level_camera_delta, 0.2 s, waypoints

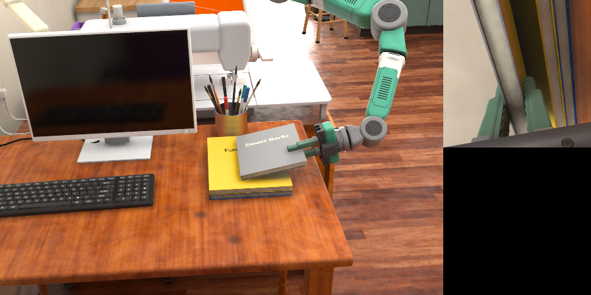R 167 746 1269, -98 20 -7, 20 98 1, 16. Base. Camera 1582, -2 50 87, 100 4 0

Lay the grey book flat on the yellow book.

R500499501500500500570 B500500500
